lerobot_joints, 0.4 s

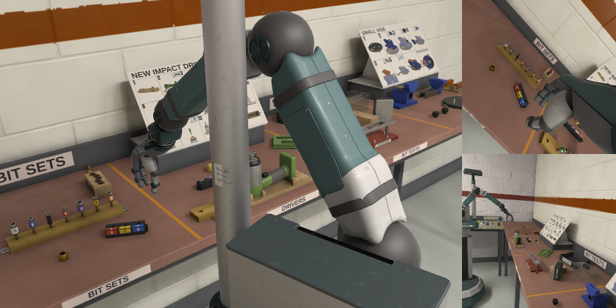R joints -82 28 98 18 0, 131 610 190, 0 0 -100, 14 99 0, 34, tips 15 22 124, 21 72 126, 4 71 125. Torso joints 755. Base. Camera -482 -188 690, 70 60 -40, 64 -77 -4
{"j1.pos": -81.8, "j2.pos": 27.6, "j3.pos": 97.8, "j4.pos": 17.7, "j5.pos": -0.1, "grip.pos": 36, "thumb_x.pos": 15.1, "thumb_y.pos": 22.3, "thumb_z.pos": 123.9, "index_x.pos": 21.3, "index_y.pos": 71.9, "index_z.pos": 125.8, "middle_x.pos": 4.2, "middle_y.pos": 71.4, "middle_z.pos": 124.9, "t1.pos": 754.5, "forward.pos": 0.0, "left.pos": 0.0, "turn_left.pos": 0.0}

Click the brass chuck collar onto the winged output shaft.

{"j1.pos": -82.0, "j2.pos": 27.5, "j3.pos": 97.8, "j4.pos": 17.7, "j5.pos": 0.0, "grip.pos": 36, "thumb_x.pos": 15.2, "thumb_y.pos": 22.1, "thumb_z.pos": 123.9, "index_x.pos": 21.3, "index_y.pos": 71.4, "index_z.pos": 125.0, "middle_x.pos": 4.2, "middle_y.pos": 72.3, "middle_z.pos": 125.5, "t1.pos": 754.5, "forward.pos": -13.7, "left.pos": 0.0, "turn_left.pos": 0.3}
